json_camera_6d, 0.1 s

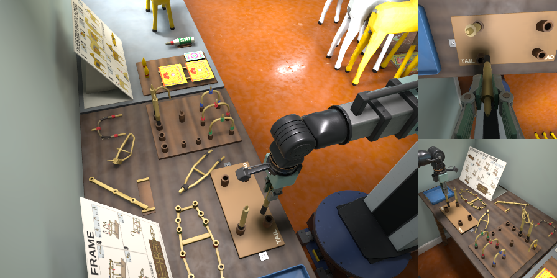R 160 137 797, -3 61 79, -28 -76 58, 14. Base. Camera 884, 3 -62 -79
{"arm": {"position": [0.160, 0.137, 0.797], "rotation": [-0.960, 0.199, -0.195, -0.276, -0.764, 0.584], "gripper": 0.014}, "base": [0.000, 0.000, 0.000]}

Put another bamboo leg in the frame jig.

{"arm": {"position": [0.176, 0.152, 0.793], "rotation": [-0.960, 0.201, -0.193, -0.277, -0.760, 0.588], "gripper": 0.000}, "base": [0.000, 0.000, 0.000]}
